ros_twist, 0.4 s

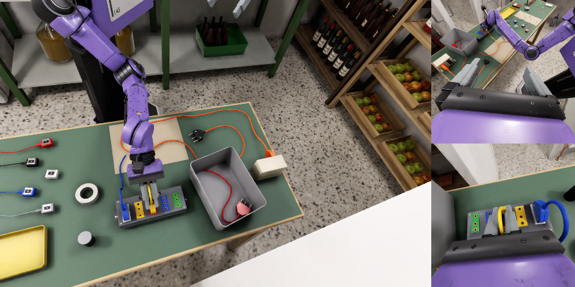R 606 -548 67, 54 -54 -64, -71 -71 0, 14. L 499 29 358, -12 -83 -54, -97 22 -14, 94. Camera 773 -721 792, -12 53 -84, 88 45 16

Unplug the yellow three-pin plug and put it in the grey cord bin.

right_twist: {linear: {x: -0.007, y: 0.009, z: 0.042}, angular: {x: 0.00, y: 0.00, z: 0.00}}
right_gripper: {position: 0.000}
left_twist: {linear: {x: 0.000, y: -0.001, z: 0.000}, angular: {x: 0.00, y: 0.00, z: 0.00}}
left_gripper: {position: 0.094}
